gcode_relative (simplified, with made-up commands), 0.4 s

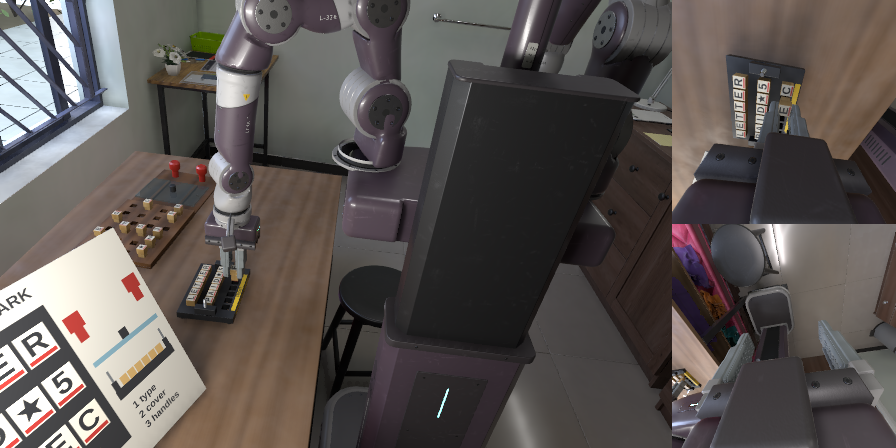R 306 -167 279, 0 0 -100, 0 -100 0, 94. L -20 424 58, 3 1 -100, 0 -100 -1, 16. Base. Camera -739 223 661, 84 1 -54, 8 -99 10

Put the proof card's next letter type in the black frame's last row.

T2 G91 G1 X0.2 Y-0.9 Z-6.3 A1.2 B-0.7 C0.5 S13.4
